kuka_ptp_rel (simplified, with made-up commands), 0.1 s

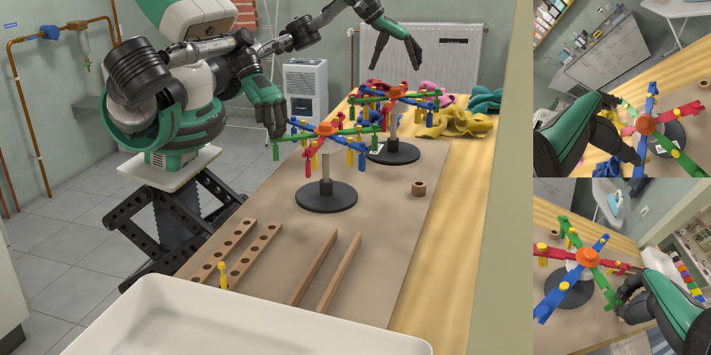R joints 144 42 -98 136 93 -103 119, 373 -114 202, 3 -2 -100, 85 -53 4, 7, tips 14 35 124, 24 56 126, 6 58 125, -10 41 61, -21 40 55. L joints 117 59 -76 100 75 -92 48, 562 274 266, 0 -1 -100, -98 -18 0, 96, tips 15 12 123, 21 -106 124, 4 -106 125, -13 -107 122, -28 -104 102. Torso joints 193. Base. Camera 851 -1135 640, -40 80 -44, 91 42 -7

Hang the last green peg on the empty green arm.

R: GRIP(3.5)
R: SET_thumb({thumb_x 0.1, thumb_y -1.6, thumb_z 0.6})
R: SET_middle({middle_x 0.1, middle_y 0.4, middle_z 1.3})
